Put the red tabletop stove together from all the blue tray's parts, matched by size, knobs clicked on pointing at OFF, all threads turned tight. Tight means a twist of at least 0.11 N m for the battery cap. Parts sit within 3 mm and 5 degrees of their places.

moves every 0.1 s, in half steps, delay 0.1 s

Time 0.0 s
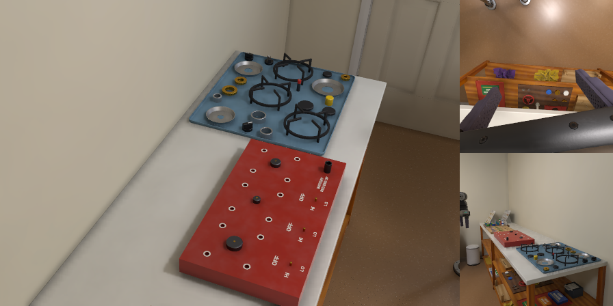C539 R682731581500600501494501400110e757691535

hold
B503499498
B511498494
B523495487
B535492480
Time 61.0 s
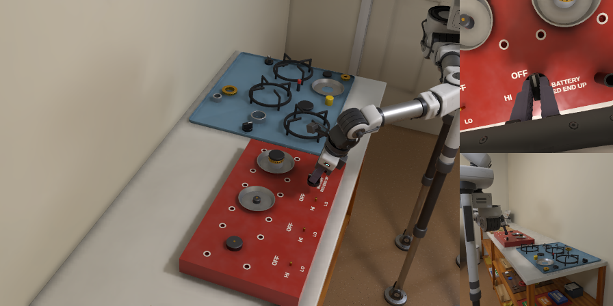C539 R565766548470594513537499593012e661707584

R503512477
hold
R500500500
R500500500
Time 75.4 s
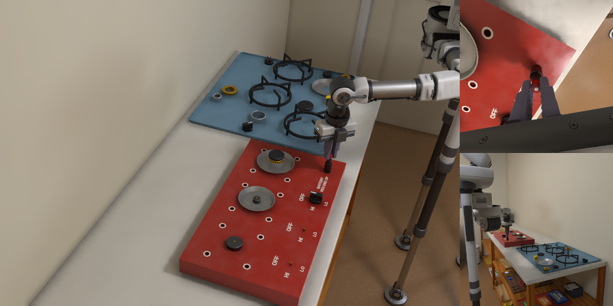C539 R579765577500600500595500532013e668698584

R500512500
R500512500
R500512500
R500512500
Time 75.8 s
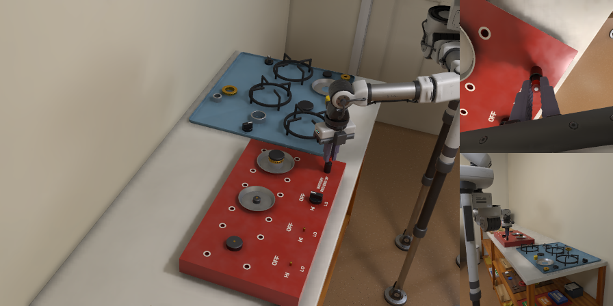C539 R579767577500600500595500532013e668699583

R498512500
R498510500
R500508500
hold
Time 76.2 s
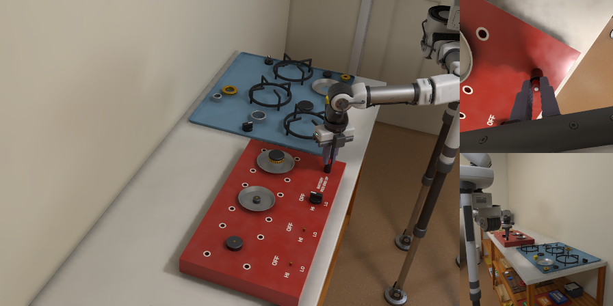C539 R579769577500600500595500532013e668700583

hold
R500502500500500500511
hold
hold
hold
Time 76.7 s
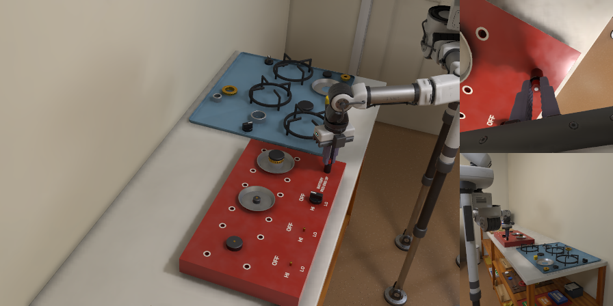C539 R579769577500600500595500532023e668700583

hold
hold
R500492500
R500474502
R503464512500494500500
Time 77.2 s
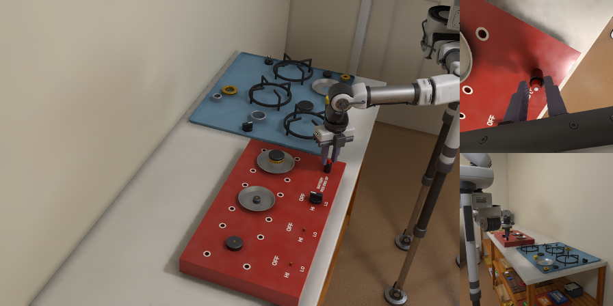C539 R579768577500600500595500532024e668699583

R506466527500484500500
R510480553500472500518
R514488579500462500500
R517498599500452500500
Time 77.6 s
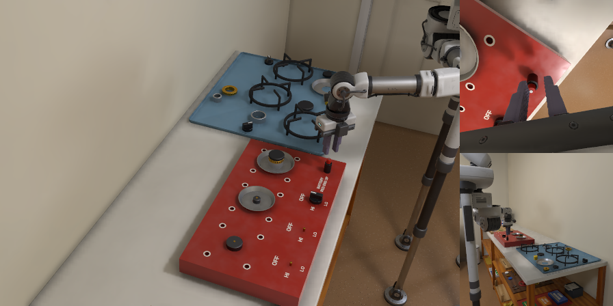C539 R580763586500600500588500547024e670695584

R519504608500444500500
R520508610502440500500
R520510612502438500500
R522514610502436500500
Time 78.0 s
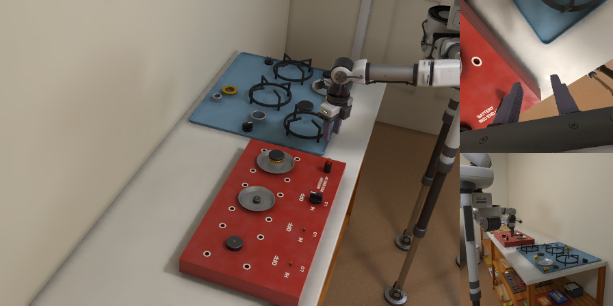C539 R584764608500600500563500578042e669690585

R522516610500434500500
R520516610500432500500
R520514610500430500500e461500507
R520514610502430500500e457520502
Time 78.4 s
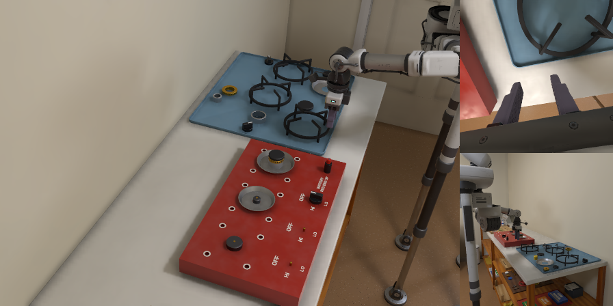C539 R588767631500600499521501598042e663686587

R520514610502430500500e450514506
R520514610500432500500
R519514608500432500500
R520516610500432500500e424492528
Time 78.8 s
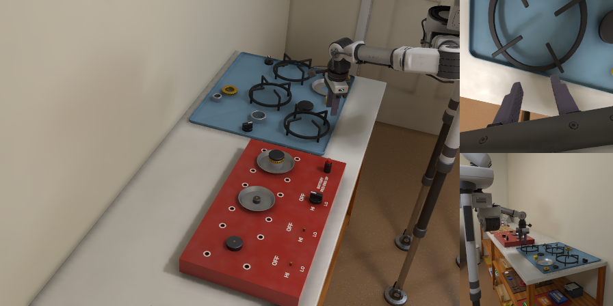C539 R591770653500600500475500597042e651686591

R519516608500434500500e418524526
R520518610500436500500e411532531
R517518609500438502500
R519520606500444502500
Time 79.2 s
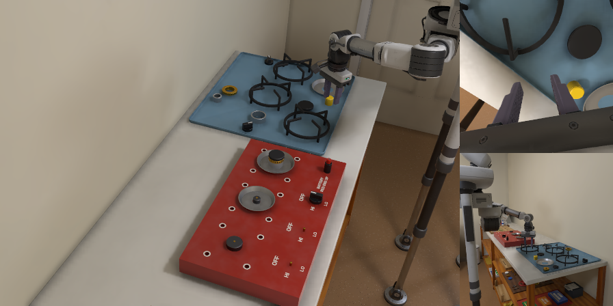C539 R595773675500600500436500577042e633690598

R517522599502450500500
R515524581502458500500
R509522557502470500500
R505516532500482500500
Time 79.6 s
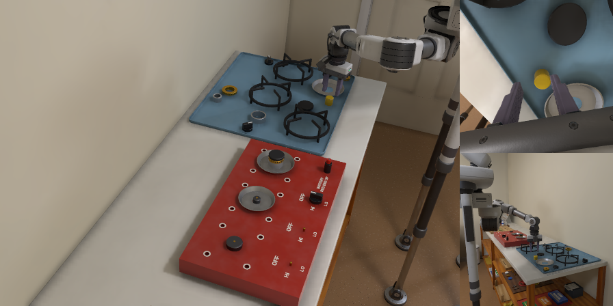C539 R598778692500600500417500555042e618691609

R503508512
R500502502
hold
hold
R500526500
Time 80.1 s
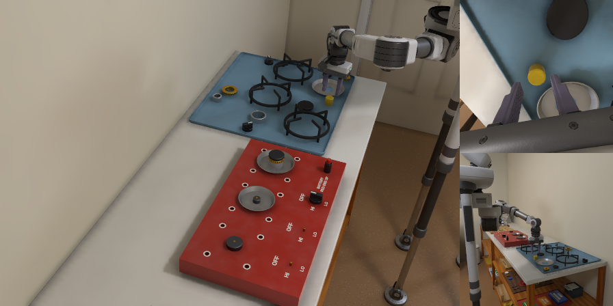C539 R598779693500600500415500552042e617691610

R500548500
R500554502
R498540500
R500522500
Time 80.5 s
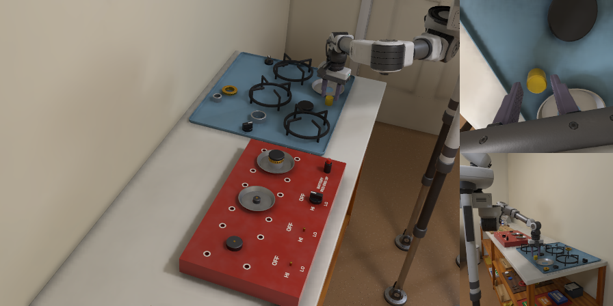C539 R598787693500600500415500552042e614696611

R500508500
hold
R500500500500500500481
hold
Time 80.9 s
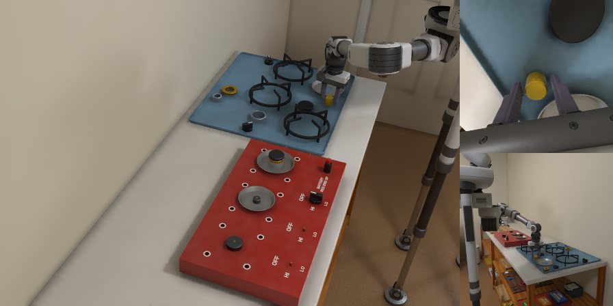C539 R598789693500600500415500552042e614697611

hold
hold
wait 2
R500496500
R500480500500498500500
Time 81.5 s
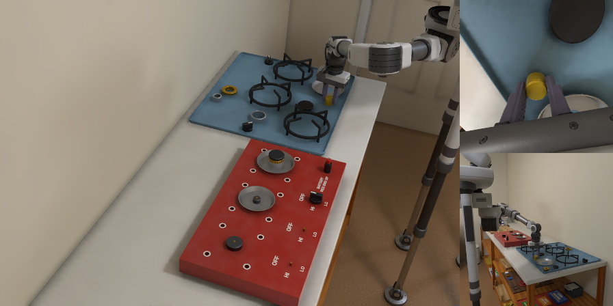C539 R598789693500600500415500552029e614697611

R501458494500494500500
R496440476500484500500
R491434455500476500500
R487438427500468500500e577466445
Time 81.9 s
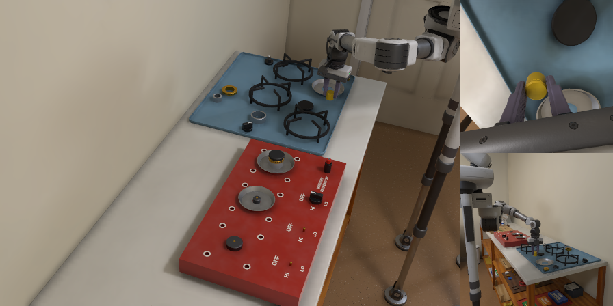C539 R597778689500600500410500544030e620690607

R484446407500464500504e594472437
R481458394500460500500e601478441
R481468392500460500500e599482450
R481476394500458500500
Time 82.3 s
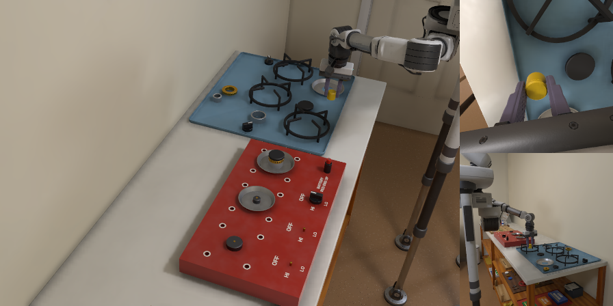C539 R594769669500600501402500519029e640686595

R482480395500458500500
R482484395498458499500
R482486397498460499500
R480486398498460500500
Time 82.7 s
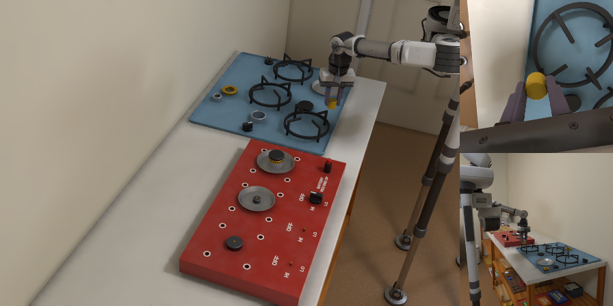C539 R591765648500600500400500490029e655683590

R480486400500458500500
R482486399500458500500
R482488399500458500500e541504490
R480488398498458500500
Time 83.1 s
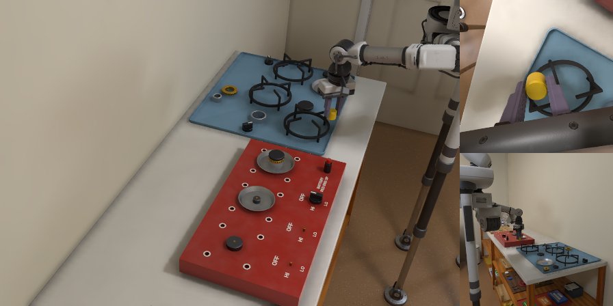C539 R587763628500600500408500462029e665683588

R480486396498458500500
R481486394498460500500
R481486392500460500500
R480488388500460500500
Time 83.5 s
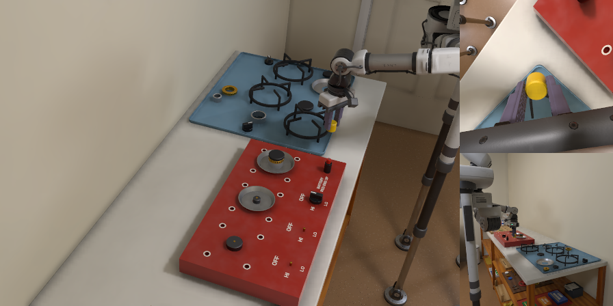C539 R584760606500600500422500437029e670683588

R479490386500458500500
R480492388498462500500
R480496396498466500500e486520495
R483504420498476500500e486520495
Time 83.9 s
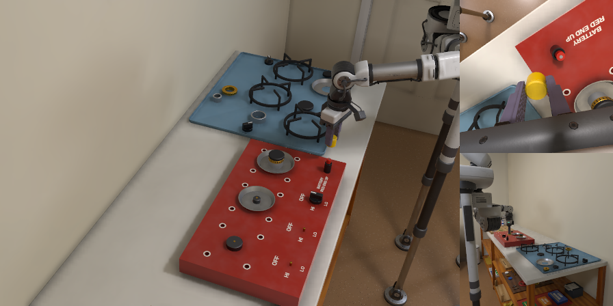C539 R580758584500600500441500419029e669685587

R490512447500484500500
R494508475498492500500
hold
R500500500
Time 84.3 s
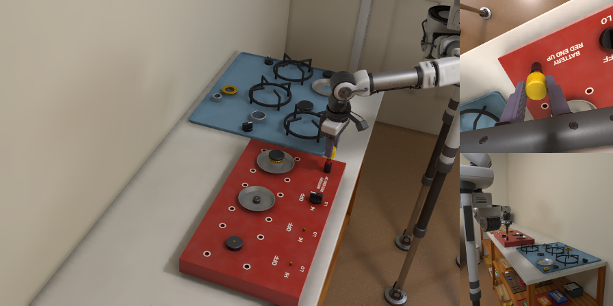C539 R579760577500600500448500415029e667687586

hold
hold
R500502500
R500506500
R500510500
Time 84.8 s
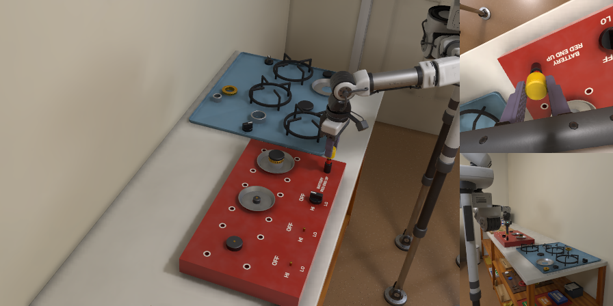C539 R579760577500600499448500415029e667687586

R500512500
R502512500
R502512500
R500510500
